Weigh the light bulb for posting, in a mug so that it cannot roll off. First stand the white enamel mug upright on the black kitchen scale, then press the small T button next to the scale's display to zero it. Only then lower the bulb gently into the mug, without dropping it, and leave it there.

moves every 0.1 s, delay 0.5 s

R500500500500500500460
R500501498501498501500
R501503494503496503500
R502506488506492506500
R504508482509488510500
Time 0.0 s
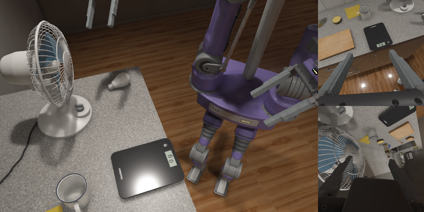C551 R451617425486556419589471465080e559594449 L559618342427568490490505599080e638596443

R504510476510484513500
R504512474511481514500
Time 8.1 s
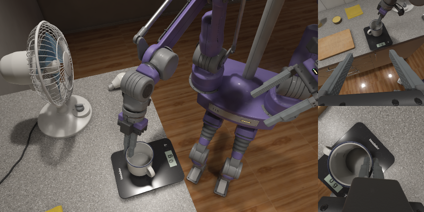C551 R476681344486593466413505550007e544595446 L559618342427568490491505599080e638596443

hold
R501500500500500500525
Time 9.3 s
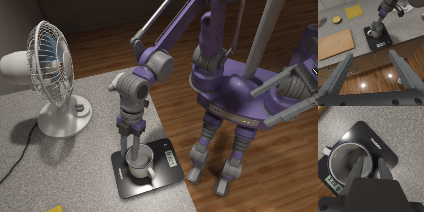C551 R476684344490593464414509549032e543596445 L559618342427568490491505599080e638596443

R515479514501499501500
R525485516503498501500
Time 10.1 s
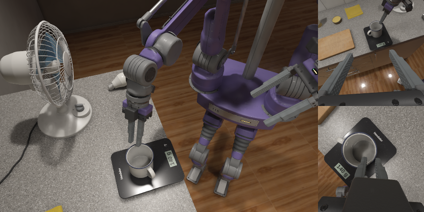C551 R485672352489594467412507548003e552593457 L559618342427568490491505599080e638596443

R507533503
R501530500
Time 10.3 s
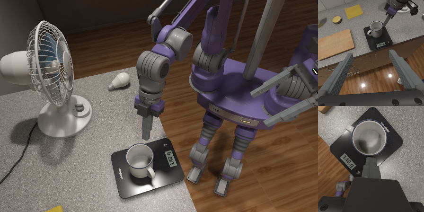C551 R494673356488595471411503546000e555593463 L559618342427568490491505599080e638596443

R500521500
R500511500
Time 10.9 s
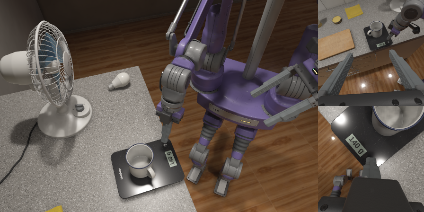C551 R504689361487596475410500544000e554593463 L559618342427568490491505599080e638596443

R501503501
R501505501
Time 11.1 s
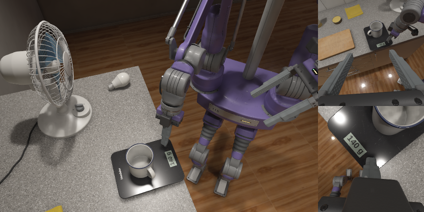C551 R505691361487596475410500544000e554593463 L559618342427568490491505599080e638596443

R501506500
R500505500
R500504500
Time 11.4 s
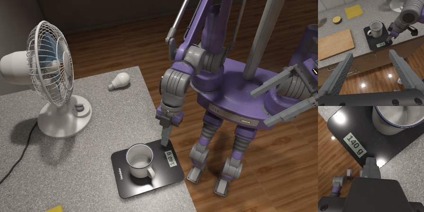C551 R504691361488596475410500544000e554593463 L559618342427568490491505599080e638596443

R500503500
R500503500
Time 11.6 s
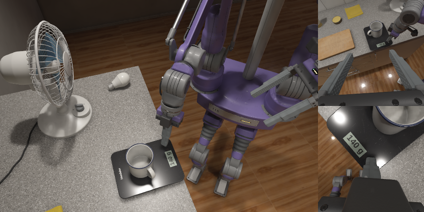C551 R505693361488596475410500544000e554593462 L559618342427568490491505599080e638596443

R500503500
R500502500
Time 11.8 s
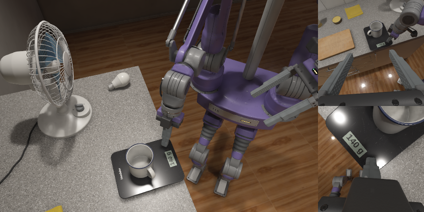C551 R505694361487596475410500544000e554593462 L559618342427568490491505599080e638596443

R500502500
R500503500
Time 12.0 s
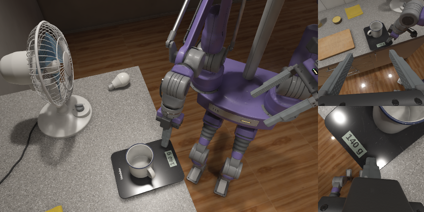C551 R505694361488596475410500544000e554593462 L559618342427568490491505599080e638596443

R500503500
R500500500
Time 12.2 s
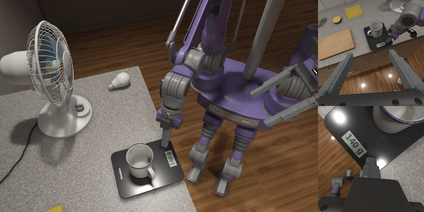C551 R505695361488596475410500544000e553593461 L559618342427568490491505599080e638596443

hold
hold
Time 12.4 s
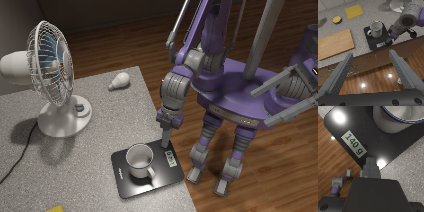C551 R505695361487596475410500544000e553593461 L559618342427568490491505599080e638596443

hold
hold
hold
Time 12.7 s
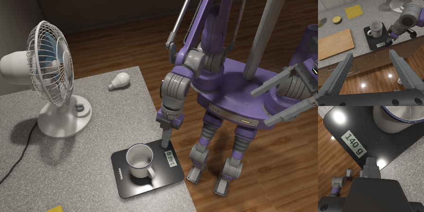C551 R505695361487596475410500544000e553593461 L559618342427568490491505599080e638596443

R500486500
R500474500
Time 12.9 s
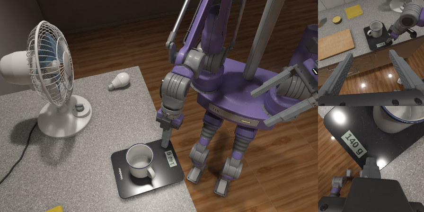C551 R505695361487596475410500544000e553593461 L559618342427568490491505599080e638596443

R500480500
hold
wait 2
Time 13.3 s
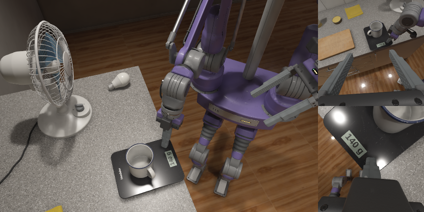C551 R505693361488596475410500544000e554593462 L559618342427568490491505599080e638596443

hold
R498497503500501499540
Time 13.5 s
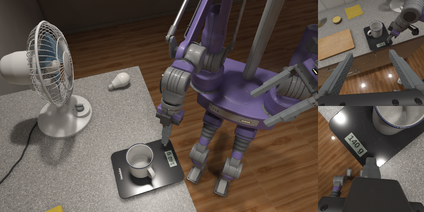C551 R505688361488596475410500544000e555593464 L559618342427568490491505599080e638596443

R495493507501501499540
R488492516502503498540
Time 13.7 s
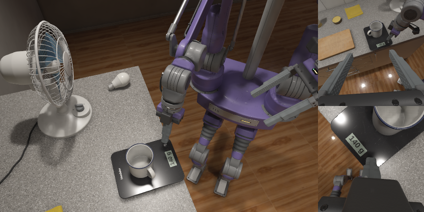C551 R505688361488596475410500544000e555593464 L559618342427568490491505599080e638596443

R482493525503506497540
R474496534504508496531
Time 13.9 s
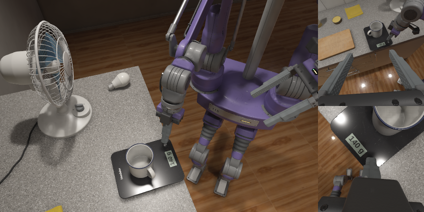C551 R505688361488596475410500544000e555593464 L559618342427568490491505599080e638596443

R469498540505509496500
R467500543506510496500
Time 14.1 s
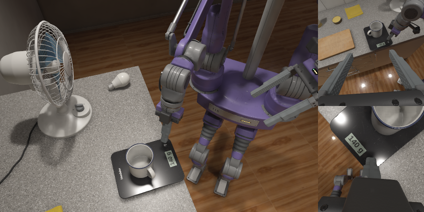C551 R504686362488596476411500545005e556593465 L559618342427568490491505599080e638596443

R467501543506510495500
R466501543506510495500
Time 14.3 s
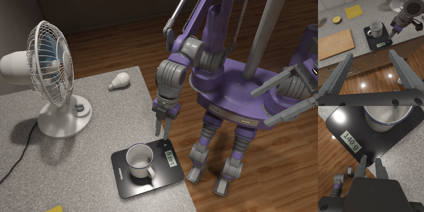C551 R500685368489597478413501549034e557593466 L559618342427568490491505599080e638596443

R466501544506511495500
R467501544506511495500
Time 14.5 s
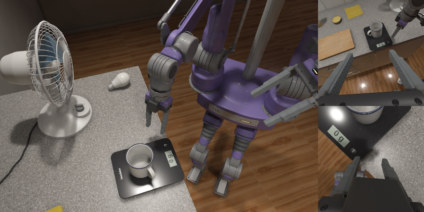C551 R493684376491598482416503554050e560593466 L559618342427568490491505599080e638596443

R467500544506510496500
R466500543506510496500
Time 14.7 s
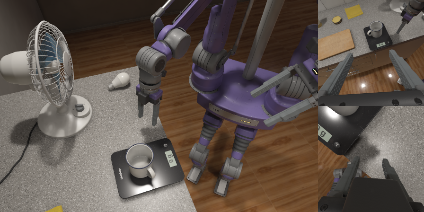C551 R486684386494599487420503561050e560593463 L559618342427567490491505599080e638596443

R466501543506510495500
R467501544506510495500
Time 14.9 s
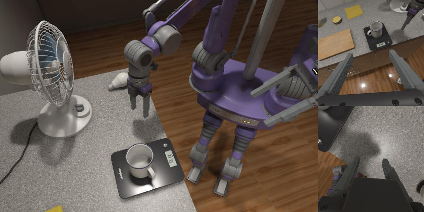C551 R478685395497600491426504567050e560593460 L559618342427567490491505599080e638596443

R467500543506510496500
R470500540506509496500
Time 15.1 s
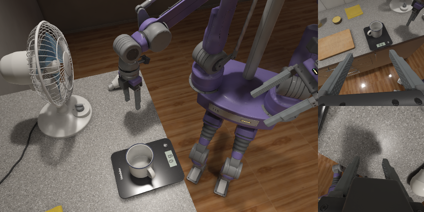C551 R471685404500600495431504572050e557593457 L559618342427567490491505599080e638596443

R474500534505508496500
R481500525504506497500
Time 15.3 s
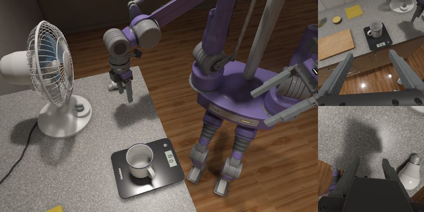C551 R464685414504600498437504578050e553593453 L559618342427567490491505599080e638596443

R488500516503504498500
R494500508
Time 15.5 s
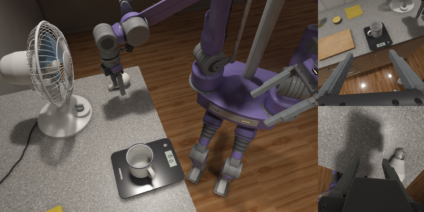C551 R456685423507600502443503582050e547594451 L559618342427567490491505599080e638596443

hold
hold
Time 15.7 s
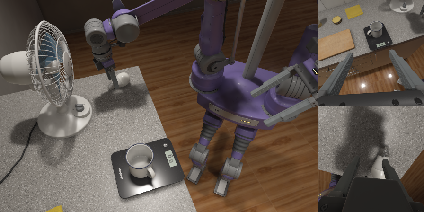C551 R451685431511599505448502586050e541595450 L559618342427567490491505599080e638596443

hold
R500505499
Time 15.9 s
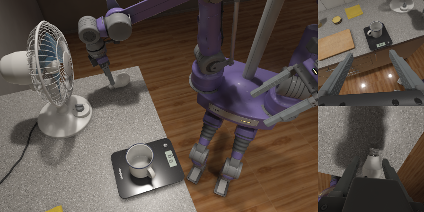C551 R448685434513599506451501587050e538596449 L559618342427568490491505599080e638596443

R500512499
R500520499500499500500
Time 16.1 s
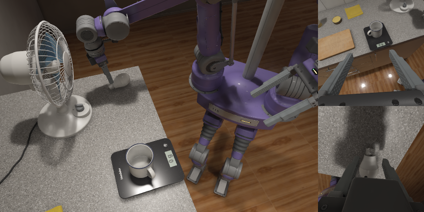C551 R447685435513599507452500587050e537596449 L559618342427568490491505599080e638596443

R500525499500498500500
R500525499
R500521499
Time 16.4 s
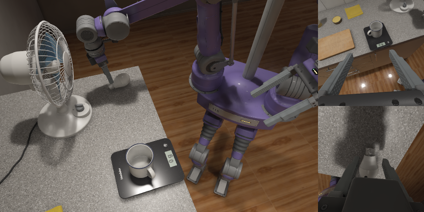C551 R447685435513599507452500587050e537596449 L559618342427568490491505599080e638596443

R500515499
R500508500
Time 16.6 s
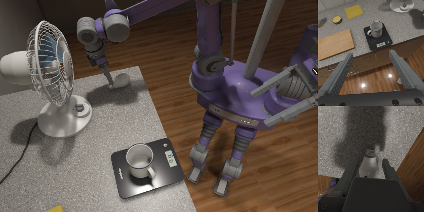C551 R447688435513599507451500587050e536596449 L559618342427568490491505599080e638596443

R500503500
hold
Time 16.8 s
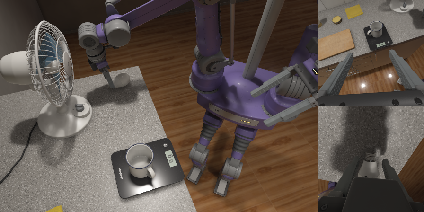C551 R447694435513599507450500587050e534597448 L559618342427568490491505599080e638596443

hold
R500500500500500500471
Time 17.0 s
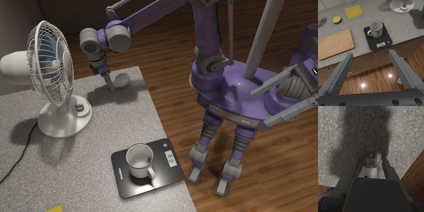C551 R447698434513599507450500587050e532597448 L559618342427568490491505599080e638596443

hold
R500501500
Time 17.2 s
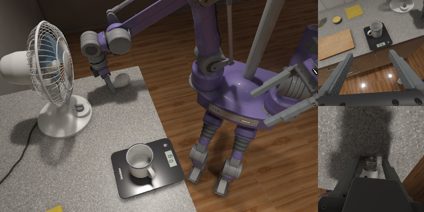C551 R447699434513599507450500587050e532597448 L559618342427568490491505599080e638596443

hold
hold
hold
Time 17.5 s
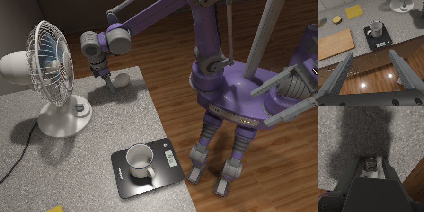C551 R447700434513599507450500587050e532597448 L559618342427568490491505599080e638596443

hold
R500500500500500500495
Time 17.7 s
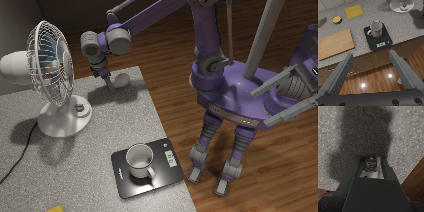C551 R447700434513599507450500587030e532597448 L559618342427568490491505599080e638596443

hold
hold
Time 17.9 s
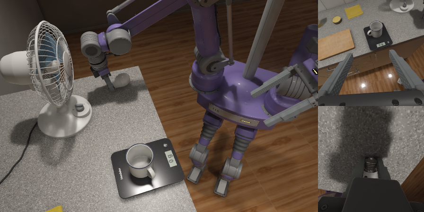C551 R447700434513599507450500587025e532597448 L559618342427568490491505599080e638596443

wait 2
R500495500
R500490500499499501500
R502483495497498502500
R504478488495497503500
R507476478490494505500
R510476468485491508500
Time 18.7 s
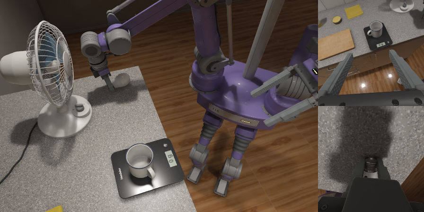C551 R447699434513599507450500587025e532597448 L559618342427568490491505599080e638596443

R512478460481489510500
R514480455478488512500
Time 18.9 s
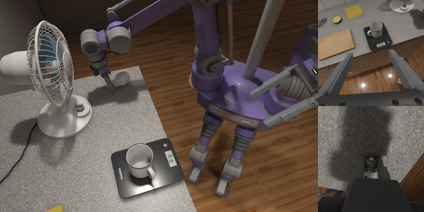C551 R448696434511599505449501586025e535596449 L559618342427568490491505599080e638596443

R515480453477488512500
R515479452477487512500
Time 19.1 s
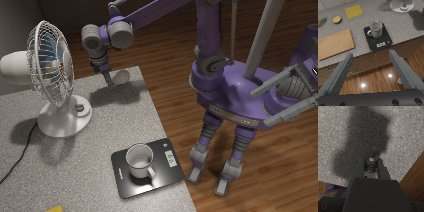C551 R449690429508600499445505584025e540595450 L559618342427568490491505599080e638596443

R515478452477487512500
R516478453477487512500
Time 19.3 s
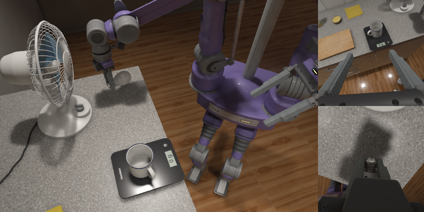C551 R452685421501599486438512578025e548594451 L559618342427568490491505599080e638596443

R517478453477487512500
R517478453477487512500
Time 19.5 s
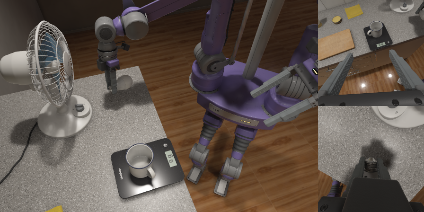C551 R455681410494595469430518569025e555593453 L559618342427568490491505599080e638596443

R517477453477487512500
R518476454477487512500
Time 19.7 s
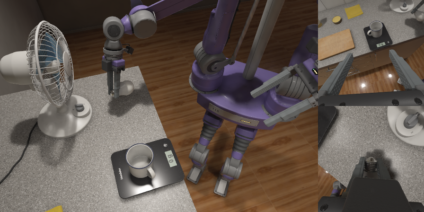C551 R458676400490588453422522558025e561594455 L559618342427568490491505599080e638596443

R519476454477486512500
R519476455476486512500
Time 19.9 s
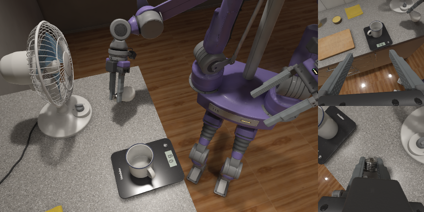C551 R462671390487578438415523547025e565594457 L559618342427568490491505599080e638596443

R519476456477487512500
R519477456478488512500
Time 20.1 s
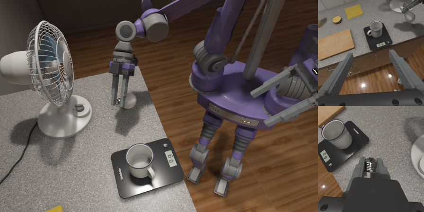C551 R466667380487565425409522535025e567594458 L559618342427568490491505599080e638596443

R519482457481489510500
R519487459485491508500
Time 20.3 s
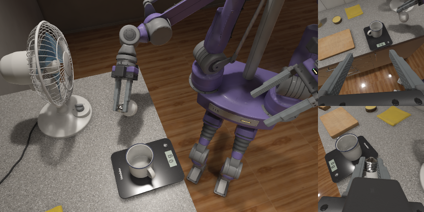C551 R470661370490550414404519522025e566594459 L559618342427568490491505599080e638596443

R517493463490494505500
R514499468495497503500
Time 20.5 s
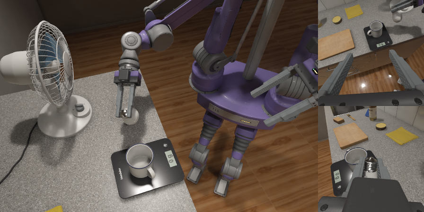C551 R474656361495534406401513510025e562594459 L559618342427568490491505599080e638596443

R510502477
R506502486
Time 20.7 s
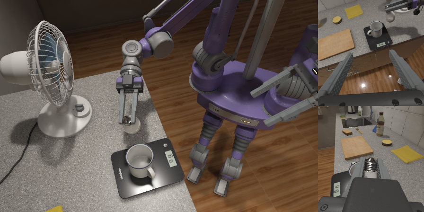C551 R478652351501520402400506500025e557593457 L559618342427568490491505599080e639596443

R503501494
hold
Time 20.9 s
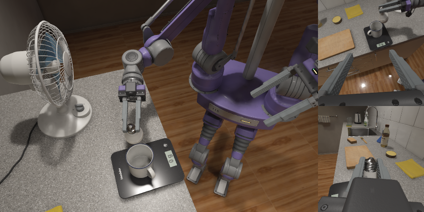C551 R482650343505512401400501495025e553593455 L559618342427568490491505599080e639596443

hold
hold
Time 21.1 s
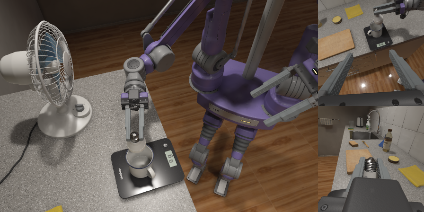C551 R484650338506510401400500494025e551594453 L559618342427568490491505599080e639596443

R500505500
R500512500499500500500
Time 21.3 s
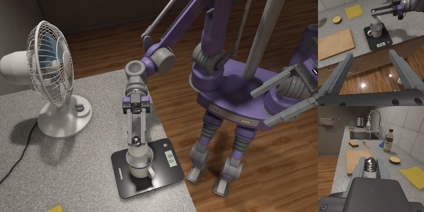C551 R485650336506511401400500494025e551594453 L559618342427568490491505599080e638596443

R500520500
R500527500
R500529500
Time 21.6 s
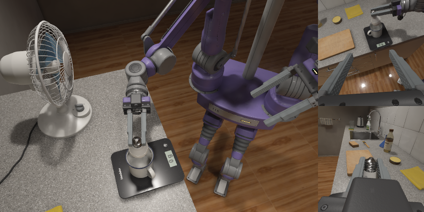C551 R485650336506511401400500494025e551594453 L559618342427568490491505599080e638596443

R500528501
R500524501
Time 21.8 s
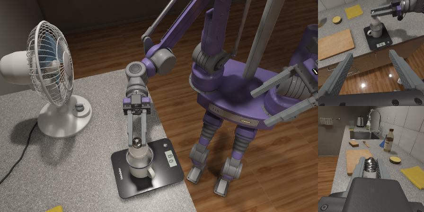C551 R485653336506510401400500494025e549594452 L559618342427568490491505599080e638596443

R500519500
R500514500
